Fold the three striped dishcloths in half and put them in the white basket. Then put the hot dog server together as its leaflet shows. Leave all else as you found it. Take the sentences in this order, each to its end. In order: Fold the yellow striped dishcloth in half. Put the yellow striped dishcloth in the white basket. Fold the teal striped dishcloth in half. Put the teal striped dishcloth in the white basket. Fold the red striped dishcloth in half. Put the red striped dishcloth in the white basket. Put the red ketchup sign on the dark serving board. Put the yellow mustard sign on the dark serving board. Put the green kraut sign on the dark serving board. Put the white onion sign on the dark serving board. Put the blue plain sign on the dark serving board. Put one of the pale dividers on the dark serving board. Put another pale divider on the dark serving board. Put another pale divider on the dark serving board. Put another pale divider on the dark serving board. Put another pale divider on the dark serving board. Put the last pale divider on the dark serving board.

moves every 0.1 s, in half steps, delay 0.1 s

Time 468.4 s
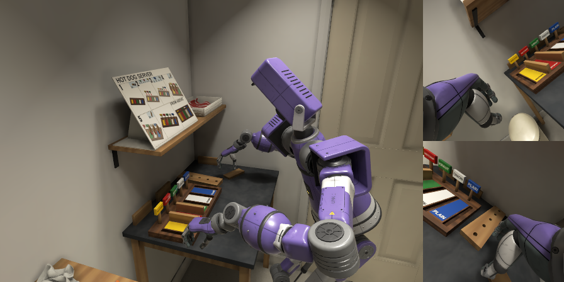C519 R520671615497600494403499526071t515504625i521589626m504589626r487590622e615637593 L482660441477597511588526460025t515473624i521433625m504433626r487433622e562604369

R535506547497530500500
R533506545498528501500
R531506545498528501500
R532508543497528500500
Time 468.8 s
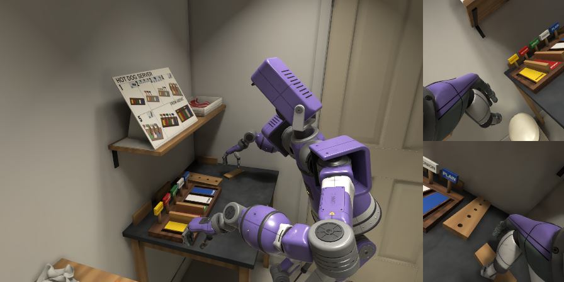C519 R528673626495600492413499549071t515504625i521589626m504589626r487590622e619639589 L482660441477597511588526460025t515473624i521433625m504433626r487433622e562604369

R533510545497530500500
R532514543498530501500
R530518540500528500500
R529528536500526500500
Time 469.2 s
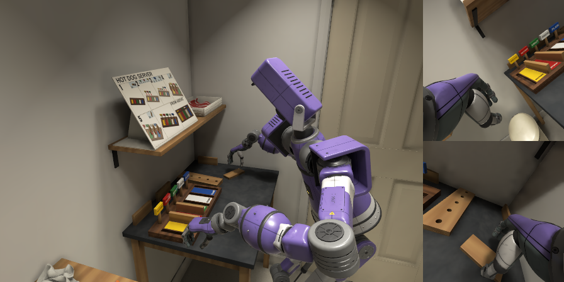C519 R535675635493599492424500565071t515504625i521589626m504589626r487590622e620640587 L482660441477597511588526460025t515473624i521433625m504433626r487433622e562604369

R523536528500520500500
R517534520502516499500
R510522513502510499500
R505510506
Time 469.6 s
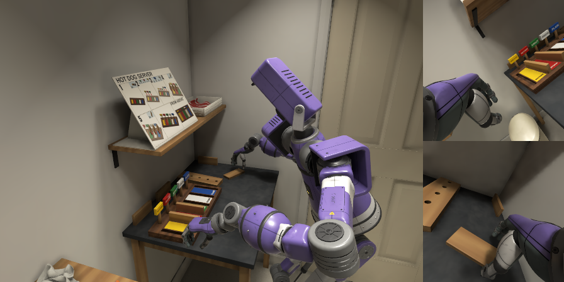C519 R539682640492599493434500575071t515504625i521589626m504589626r487590622e620644583 L482660441477597511588526460025t515473624i521433625m504433626r487433622e562604369

R504504502500502500500
R500500500
hold
hold
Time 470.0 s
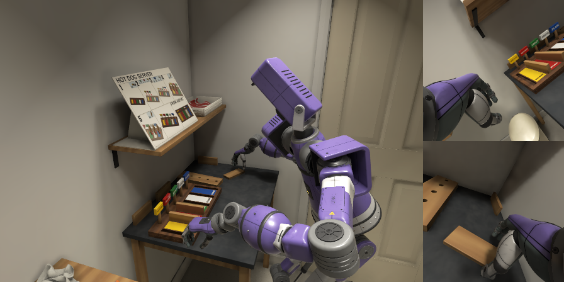C519 R539683641492599493435500576071t515504625i521589626m504589626r487590622e620644583 L482660441477597511588526460025t515473624i521433625m504433626r487433622e562604369

hold
R502502499
R502504499
R500508500
R500510500
R500510500
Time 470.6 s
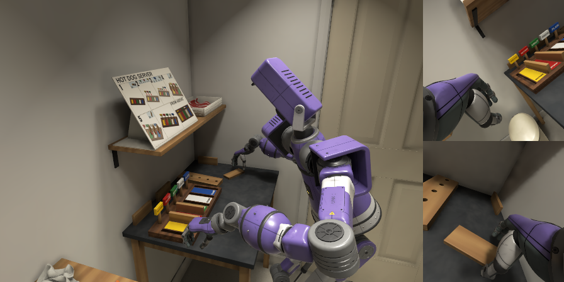C519 R539684641492599493435500576071t515504625i521589626m504589626r487590622e620644583 L482660441477597511588526460025t515473624i521433625m504433626r487433622e562604369

R500510500
R500512500
R500512500
R500512500
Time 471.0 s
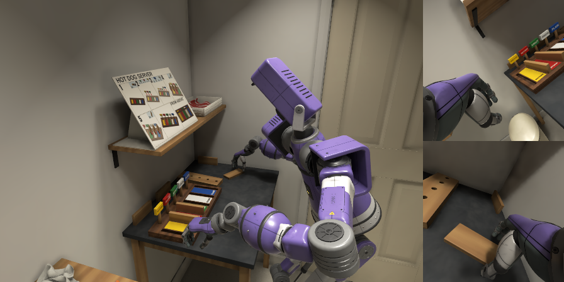C519 R540686641492599493435500576071t515504625i521589626m504589626r487590622e620645582 L482660441477597511588526460025t515473624i521433625m504433626r487433622e562604369

R500510500
R500510500
R500512500
R502512499
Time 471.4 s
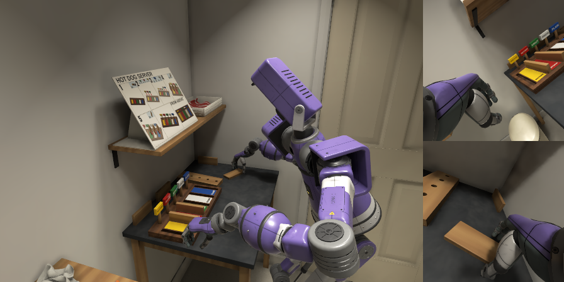C519 R540688641492599493435500576071t515504625i521589626m504589626r487590622e620646582 L482660441477597511588526460025t515473624i521433625m504433626r487433622e562604369

R502510499
R500510500
R500508500
R500506500
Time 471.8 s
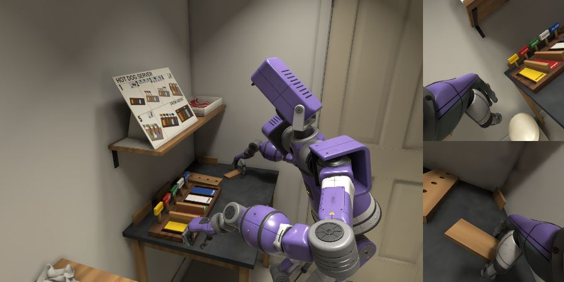C519 R540691641492599493435500576071t515504625i521589626m504589626r487590622e619646581 L482660441477597511588526460025t515473624i521433625m504433626r487433622e562604369

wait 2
Rt500501500i500497500m500497500r500497500
Rt500503500i500496500m500495500r500496500
Ri500496500r500496500
Rt500503500i500496500m500495500r500496500
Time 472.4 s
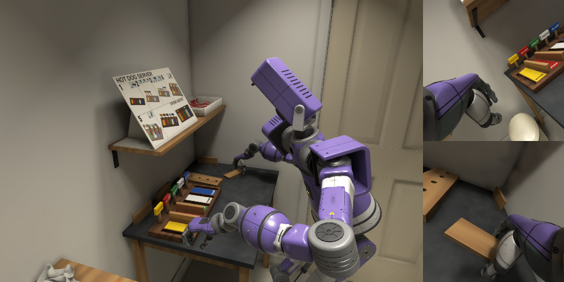C519 R540691641492599493435500576066t515505625i521586626m504587626r487587622e619647581 L482660441477597511588526460025t515473624i521433625m504433626r487433622e562604369

Rt500503500i500495500m500495500r500495500
Rm500495500r500495500
Rt500503500i500501500m500494500r500495500
Rt500503500r500495500
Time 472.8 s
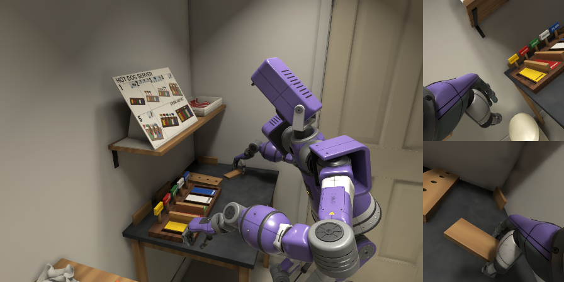C519 R540691641492599493435500576059t515508625i521582626m504583626r487581622e619647581 L482660441477597511588526460025t515473624i521433625m504433626r487433622e562604369

Rt500503500m500494500r500495500
Rt500503500m500494500r500494500
Rt500499500m500494500r500499499
Rm500494500
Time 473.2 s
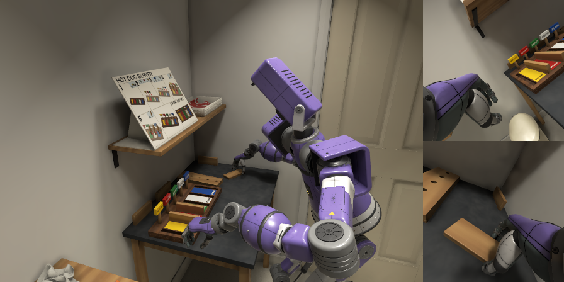C519 R540691641492599493435500576056t516510625i521584626m504578626r487576622e619646581 L482660441477597511588526460025t515473624i521433625m504433626r487433622e562604369

Rt500506499i500497500m500498499r500499500
Rt500515498i500493499m500497498r500499500
Rt501522497i500489499m500495498r500498500
Rm500493498r501496499
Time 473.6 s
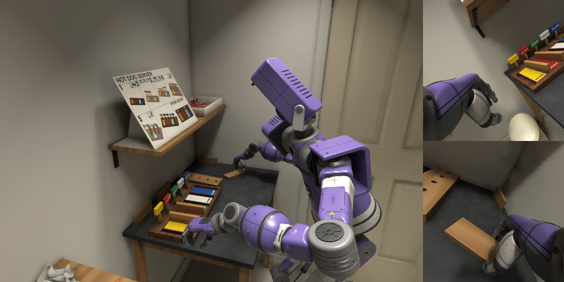C519 R540691640492599493435500576051t516513624i521580625m504578625r487576622e619647581 L482660441477597511588526460025t515473624i521433625m504433626r487433622e562604369

Rt500521497i500490499m501489498
hold
Rt499521497
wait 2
R500496500
R500492500
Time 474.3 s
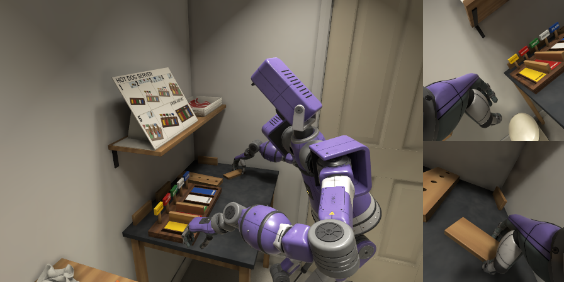C519 R540691641492599493435500576050t516513624i521578625m504577626r488576621e619646581 L482660441477597511588526460025t515473624i521433625m504433626r487433622e562604369

R500488500
R500484500
R500480500
R500480500
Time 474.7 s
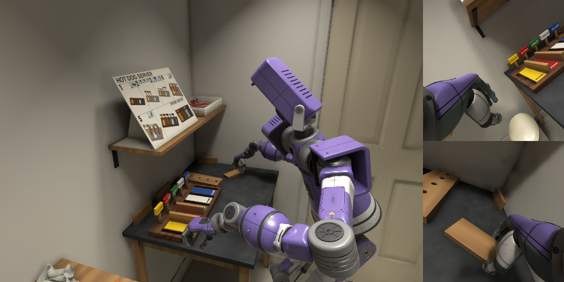C519 R540689640492599493435500576050t516513624i521578625m504577626r488576621e620645582 L482660441477597511588526460025t515473624i521433625m504433626r487433622e562604369

R500482500
R498484501
R500488500
R500494500
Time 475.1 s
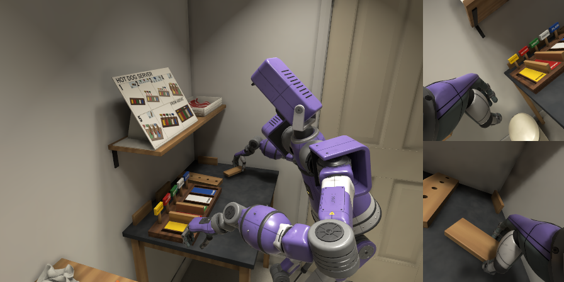C519 R540685641492599493435500576050t516513624i521578625m504577626r488576621e620644582 L482660441477597511588526460025t515473624i521433625m504433626r487433622e562604369

hold
R500498500
hold
hold
R498494491501496502500 L496498505500504500500t500503500i500497500m500497500r500497500
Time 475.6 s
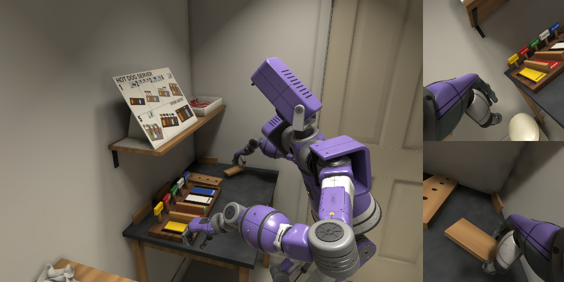C519 R540684640492599493435500576050t516513624i521578625m504577626r488576621e620644582 L482660441477597511588526460025t515473624i521433625m504433626r487433622e562604369

R495486479501490502500 L494496512499508498500t500506500i500494500m500493500r500493500
R491478467501482502500 L491494519498510497500r500494500
R489474458502478503500 L491494524498514494500
R487472452502476503500 L491492524498516494500
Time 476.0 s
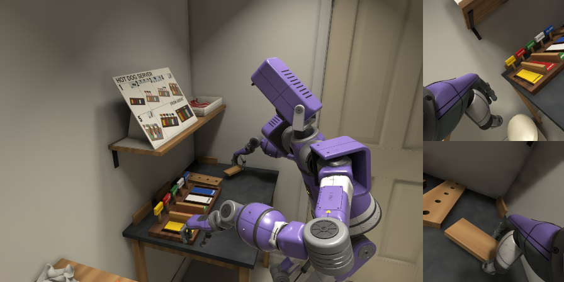C519 R538680634492599494427498568050t516513624i521578625m504577626r488576621e623643582 L480659444480597512585523453036t515479624i521428625m504427626r487427622e558602370

R485472449502474503500 L489492526498516497500
R485478449504474505500 L491494522498516497500
R486484451502474506500 L493494520499516498500
R487486452500474507500 L493494518497514500500
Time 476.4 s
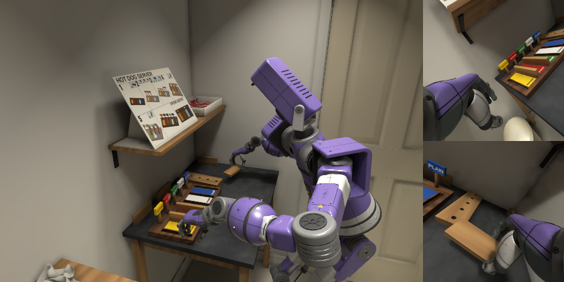C519 R535675623489599495415494552050t516513624i521578625m504577626r488576621e626641581 L479657450483598512579521442037t515479624i521427625m504427626r487426622e552600373

R487488455502474509500 L495496516497512500500
R486492458502474509500 L494496515499512498500
R488492457502474509500 L494496515499512498500
R489492458502474509500 L494496515497512500500
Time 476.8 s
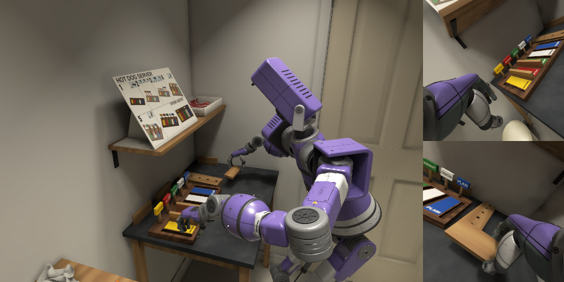C519 R532673613485599494407488534050t516513624i521578625m504577626r488576621e629640579 L477657453485598512574519435037t515479624i521427625m504427626r487426622e549598375

R489492458502474509500t498522496i500492499m500491498 L494496515497512500500
R487494460502474509500 L494496512499510498500e482488513
R487496460500474510500 L494498512499510498500e484486512
R487494460500474510500 L494498512497510500500
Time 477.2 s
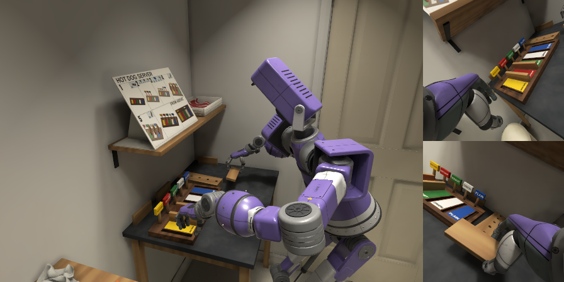C519 R529672604479597492403481515050t515513624i521578625m504577626r488576621e630639578 L476656456487598512568517429037t515479624i521427625m504427626r487426622e545596377

R489494461500474510500 L496498511497510500500
R487494460500474510500 L496496511497510500500
R487496460499474508500 L497496510499510498500
R486496461499474508500 L498498511499510498500
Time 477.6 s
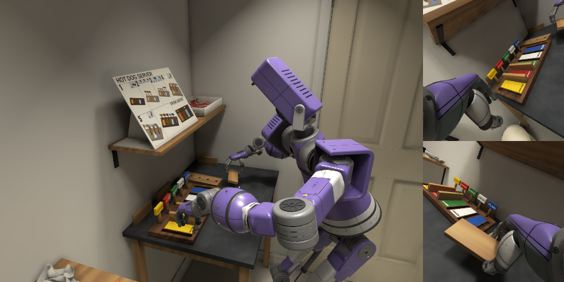C519 R526671595474596487404474496050t515513624i521578625m504577626r488576621e630639579 L475655458489599511562515423037t515479624i521427625m504427626r487426622e543595379

R486496461497474510500 L498498511498510501500
R486496458497476510500 L498496511498512501500
R485494456497476510500 L501496512499512498500
R484494455497474510500 L501498512499512498500
